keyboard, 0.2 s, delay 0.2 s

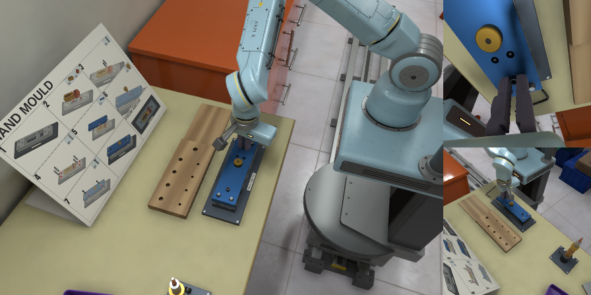R 52 713 574, 0 100 0, -88 0 47, 7. Camera 1520, 0 79 62, 100 1 0

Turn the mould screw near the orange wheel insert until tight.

> d1 e23 x7
